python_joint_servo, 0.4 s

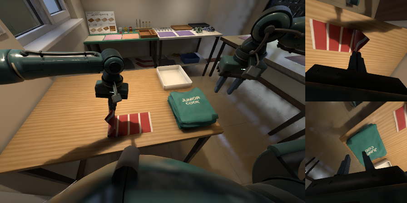R joints 129 75 -115 121 -79 93 -115, 375 -331 1051, 9 -1 -100, 35 94 2, 36. L joints 100 22 -103 98 94 -94 73, 444 102 959, 0 24 -97, 1 97 24, 2. Torso joints 389. Base. Head -10 46. Camera 108 -14 1317, 68 -12 -72, -17 -99 0
right.servo_j([2.260, 1.310, -2.006, 2.106, -1.373, 1.628, -2.016])
right.gripper.move(0.036)
left.servo_j([1.743, 0.393, -1.791, 1.704, 1.636, -1.635, 1.271])
left.gripper.move(0.002)
torso.move(0.389)
base.move(0.000, 0.000, 0.000)
head.move(-0.173, 0.804)

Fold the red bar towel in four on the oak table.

right.servo_j([2.260, 1.310, -2.006, 2.106, -1.371, 1.628, -2.016])
left.servo_j([1.694, 0.146, -1.822, 1.523, 1.622, -1.698, 1.336])
